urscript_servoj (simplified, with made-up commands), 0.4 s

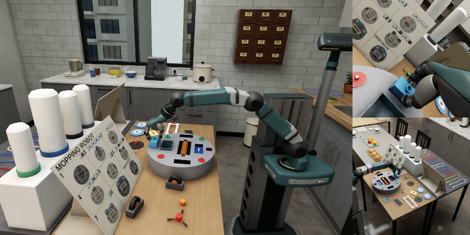R joints 98 41 56 46 -1, -21 -716 975, -1 0 -100, -12 -99 0, 30, tips 15 24 125, 24 69 126, 6 68 125. Torso joints 473. Base. Camera 992 -700 1495, -93 9 -37, 8 100 2
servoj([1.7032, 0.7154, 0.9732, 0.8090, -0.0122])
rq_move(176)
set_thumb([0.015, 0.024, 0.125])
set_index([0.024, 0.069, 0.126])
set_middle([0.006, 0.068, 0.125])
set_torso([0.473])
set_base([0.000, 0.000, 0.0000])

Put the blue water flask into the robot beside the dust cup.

servoj([1.7031, 0.7172, 1.0154, 0.7646, -0.0125])
rq_move(215)
set_thumb([0.016, 0.042, 0.121])
set_index([0.023, 0.060, 0.124])
set_middle([0.006, 0.060, 0.123])
set_base([0.000, 0.000, 0.0003])
